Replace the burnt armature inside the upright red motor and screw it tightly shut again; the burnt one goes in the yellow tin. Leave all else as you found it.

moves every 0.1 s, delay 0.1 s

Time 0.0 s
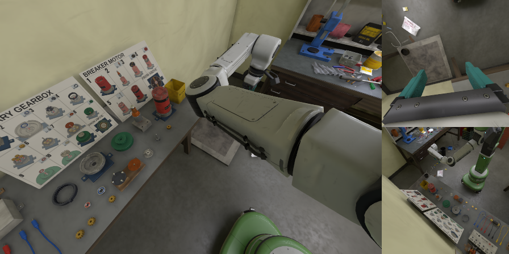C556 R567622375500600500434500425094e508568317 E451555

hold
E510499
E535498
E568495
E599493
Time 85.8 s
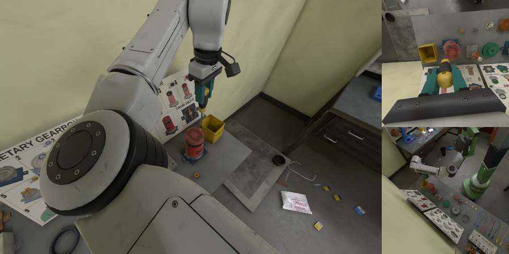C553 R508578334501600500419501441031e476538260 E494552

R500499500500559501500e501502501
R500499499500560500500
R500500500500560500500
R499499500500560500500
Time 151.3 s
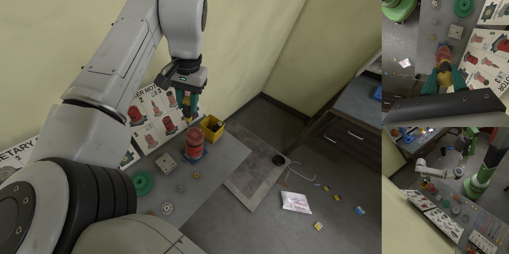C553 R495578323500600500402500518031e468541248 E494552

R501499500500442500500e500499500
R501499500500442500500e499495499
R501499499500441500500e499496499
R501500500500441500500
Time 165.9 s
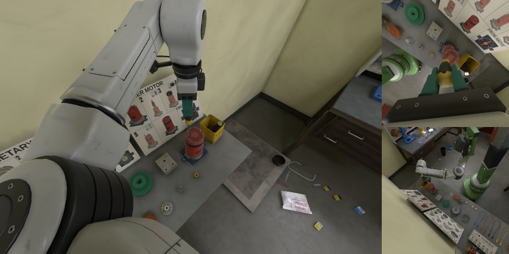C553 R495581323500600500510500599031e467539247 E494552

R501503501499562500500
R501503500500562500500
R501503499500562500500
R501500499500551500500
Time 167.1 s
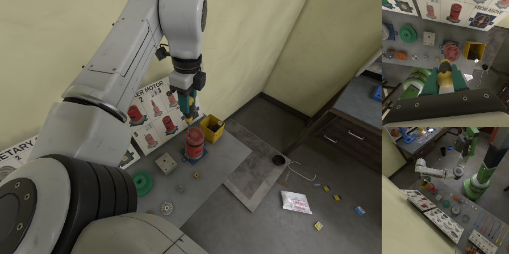C553 R495578323500600500527500596031e468541248 E494552

R500500499500442500500e499498499
R500500499500441500500
R500499499500440500500e501503501
R501500499499439500500
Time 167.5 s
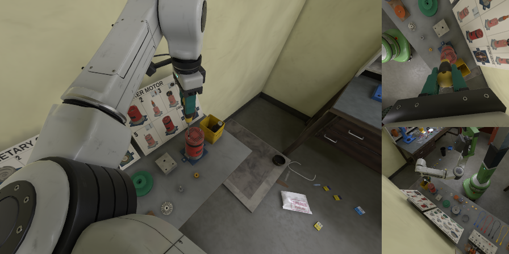C553 R495578323500600500454500589031e468541248 E494552

R501499499500439500500e501506500
R501500499500439500500
R500499499500440500500e500500500
R501500500500441500500e498494498
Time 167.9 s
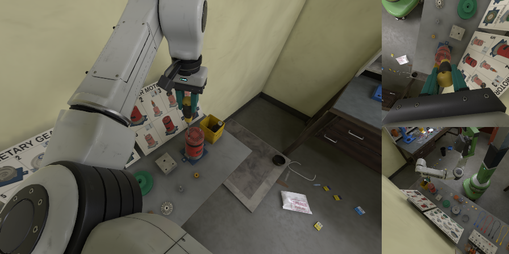C553 R495578323500600500402500520031e468543248 E494552

R501499499500440500500
R501499499500440500500e500500500
R501500500500440500500e498493498
R501499501500441500500e498490499
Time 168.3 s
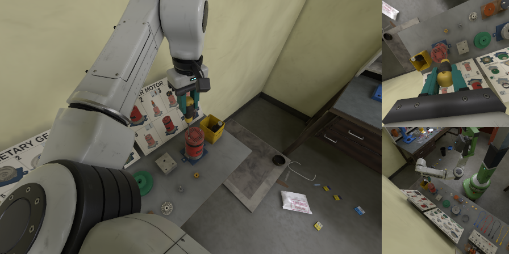C553 R495578323500600500429500430031e468541248 E494552

R501499500500441500500e499494500
R501499501500442500500
R501499501500442500500e500499500
R501500501500442500500
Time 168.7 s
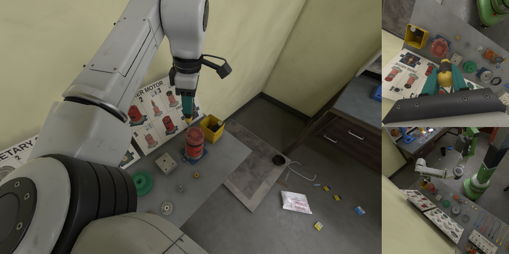C553 R496578323500600500506500400031e468540248 E494552

R500500500500458500500e500500500
R500500500501481500500
hold
R500499499500500500500
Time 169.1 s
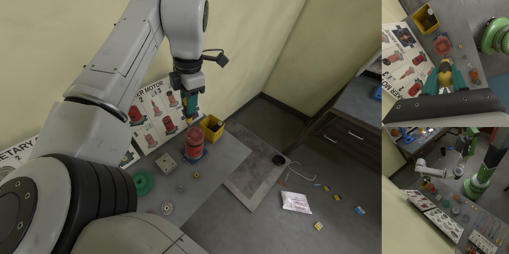C553 R496578323500600500543500410031e468540248 E494552

hold
R500501499
R501504499
R501508500
R500509500e499500498
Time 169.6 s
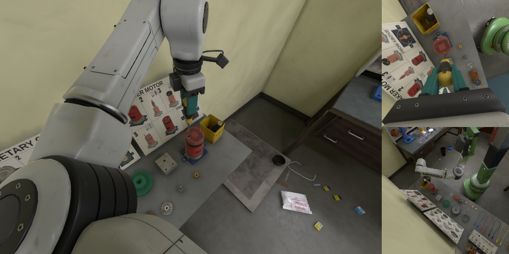C553 R496579323500600500542500409031e468541248 E494552

R500506499500517500500e498494498
R500503499500540500500e499497499
R500503499500555500500
R499502499499560500500
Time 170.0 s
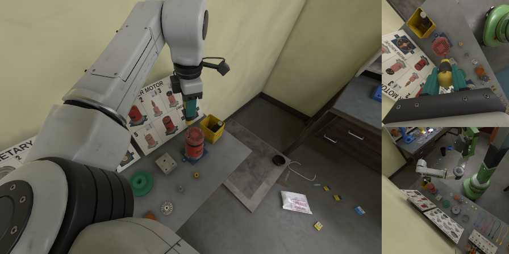C553 R496581323500600500507500400031e467540247 E494552

R499502499500561500500
R499502499500560500500
R499502500500559500500
R499502500500559500500
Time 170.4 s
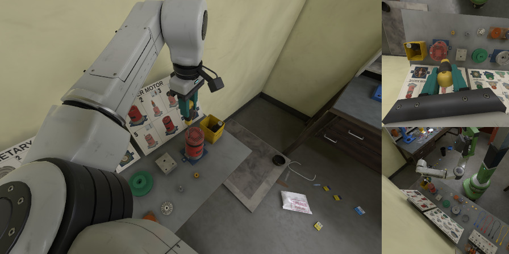C553 R495581323500600500436500423031e467540247 E494552

R499502500500559500500
R500502500500559500500
R500502500500559500500e501505501
R500502501500560500500
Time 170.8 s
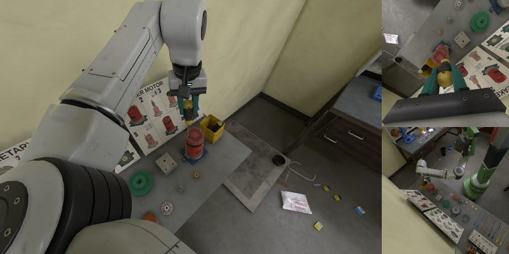C553 R495581323500600500400500498031e467539247 E494552

R499502501500561499500
R500502501500561499500
R500503500500560500500
R501503500500559500500
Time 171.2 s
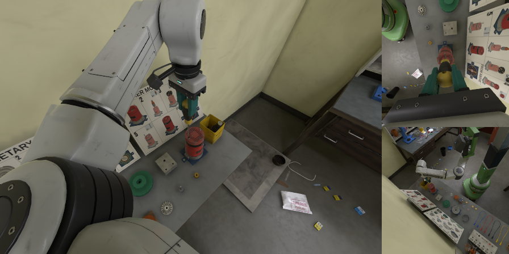C553 R495581323500600500434500575031e467540247 E494552

R501503501499558500500
R501503501499559500500
R501503500499559500500e501506500
R501503499500560499500
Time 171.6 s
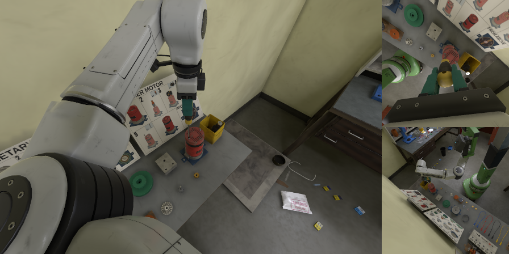C553 R495581324499600500514500599031e467539247 E494552

R501503500499561499500
R501503500499562500500
R501502499499558500500
R501496499500537500500e501504501
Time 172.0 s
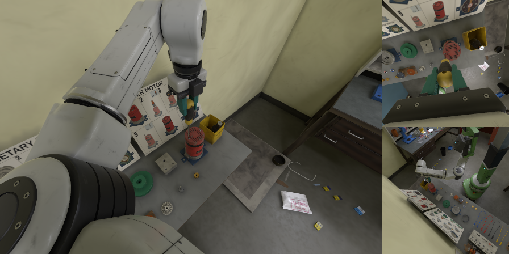C553 R495581324500600500585500553031e468540248 E494552

R500491499499511500500e502502503
R500490500499479500500
R499493500500455500500e500496501
R499497499500443500500e499498499
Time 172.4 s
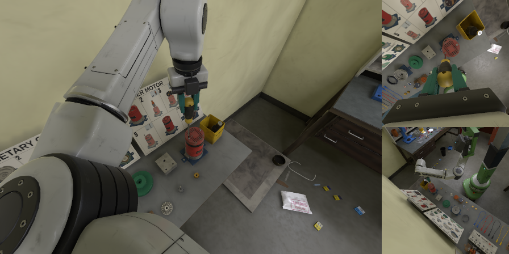C553 R495579324500600500594500535031e468540248 E494552

R499498499500440501500
R500499499500440500500e500501500
R500500499500441500500
R499499499500442500500e500500500
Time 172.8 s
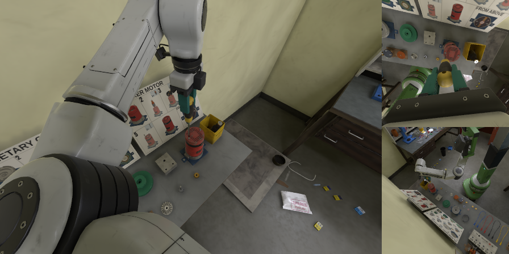C553 R495578323500600500525500597031e468540248 E494552

R500500499500442501500e499496499
R500500499500441501500
R500499499500440500500e501504501
R501499499500439500500
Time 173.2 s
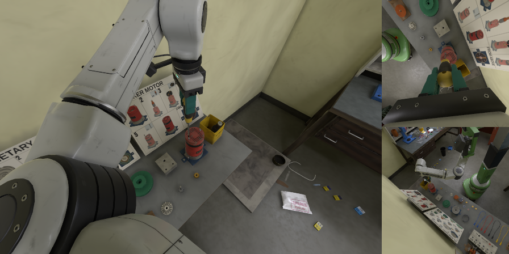C553 R495578323499600500452500588031e468540248 E494552

R501499499500438500500e501506500
R501500499500439500500
R501500499500441500500e499497499
R501500500500441500500e498494498
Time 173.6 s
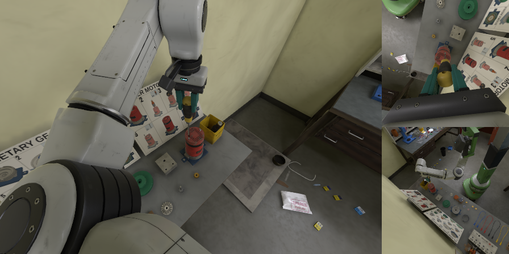C553 R495578323500600500402500518031e468543248 E494552

R500499500500439500500
R501499500500439499500e499494500
R502499500500441500500e498493498
R501498499500442500500e500497501
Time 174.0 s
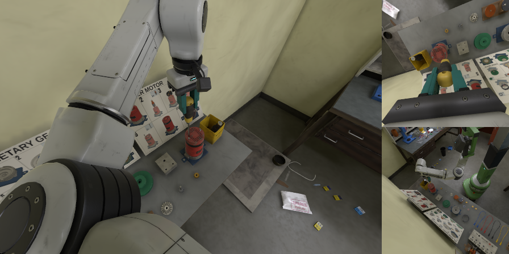C553 R495578323500600500423500436031e468541248 E494552

R501500500500442500500e500500500
R500500501500441500500e500499500
R500499501500441500500e500499500
R501499501500450500500e500499500
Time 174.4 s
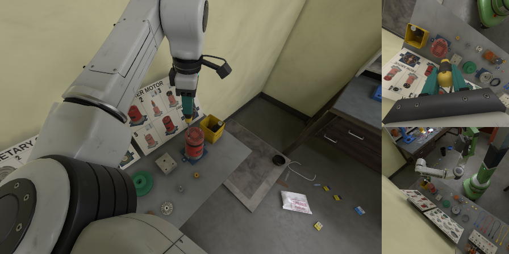C553 R496578323500600500498500400031e468540248 E494552

R501500500500472500500
hold
hold
hold
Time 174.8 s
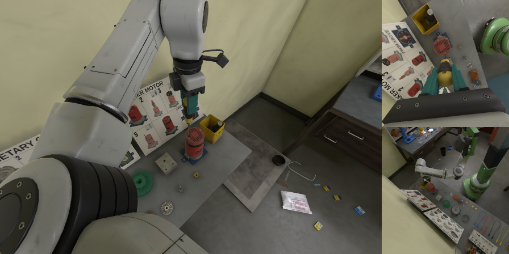C553 R496578323500600500542500409031e468540248 E494552

R499502500
R499506500500500501500
R499508500e499498499
R500508500500504500500e498497497
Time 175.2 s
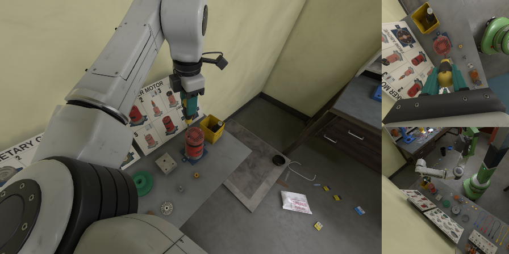C553 R496581323500600500542500409031e468540248 E494552

R500505499500523500500e499501498
R500503499500545500500e499501498
R499502499500556500500
R499502499500559500500
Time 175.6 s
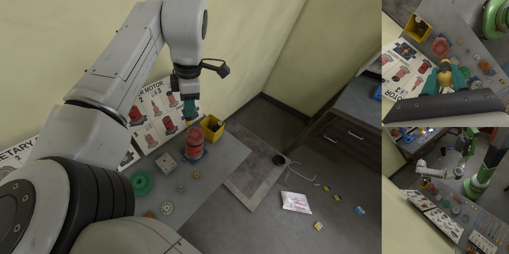C553 R496581323501600500490500401031e467540247 E494552

R499502499500560501500
R499502499500561501500
R499502500500560500500
R499502500500559500500
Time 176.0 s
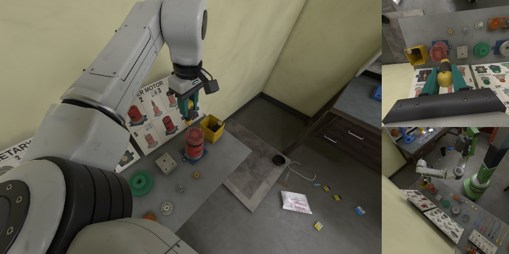C553 R495581323500600500417500444031e467539247 E494552

R499502500500559500500
R499502500500559500500e501504501
R499502500500559500500
R500502500500559500500
